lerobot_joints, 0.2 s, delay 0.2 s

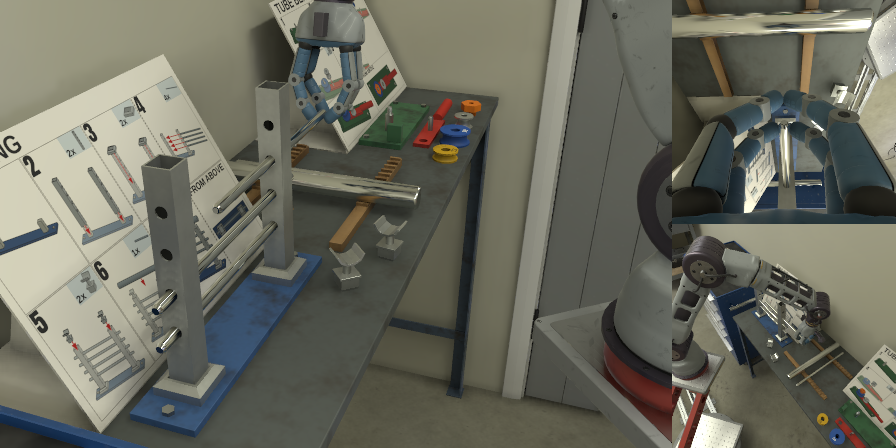R joints 72 30 93 12 64 141, 489 -517 180, 14 16 -98, -77 64 0, 0, tips 19 -8 147, 18 7 147, -18 13 148, -18 -12 148. Torso joints 419. Base. Camera 819 445 539, -30 -83 -47, -94 34 0
{"j1.pos": 72.4, "j2.pos": 30.1, "j3.pos": 92.8, "j4.pos": 11.5, "j5.pos": 64.2, "j6.pos": 141.5, "grip.pos": 0, "thumb_x.pos": 18.7, "thumb_y.pos": -7.8, "thumb_z.pos": 146.8, "index_x.pos": 18.4, "index_y.pos": 7.4, "index_z.pos": 147.2, "middle_x.pos": -18.4, "middle_y.pos": 12.6, "middle_z.pos": 147.9, "ring_x.pos": -18.4, "ring_y.pos": -12.4, "ring_z.pos": 148.2, "t1.pos": 419.3, "forward.pos": 0.0, "left.pos": 0.0, "turn_left.pos": 0.0}

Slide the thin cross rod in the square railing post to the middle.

{"j1.pos": 71.4, "j2.pos": 29.4, "j3.pos": 94.1, "j4.pos": 11.7, "j5.pos": 63.4, "j6.pos": 142.3, "grip.pos": 0, "thumb_x.pos": 18.7, "thumb_y.pos": -4.5, "thumb_z.pos": 145.1, "index_x.pos": 18.4, "index_y.pos": 1.5, "index_z.pos": 144.5, "middle_x.pos": -18.4, "middle_y.pos": 3.4, "middle_z.pos": 144.3, "ring_x.pos": -18.4, "ring_y.pos": -2.4, "ring_z.pos": 144.4, "t1.pos": 419.3, "forward.pos": 0.1, "left.pos": 0.1, "turn_left.pos": 0.0}
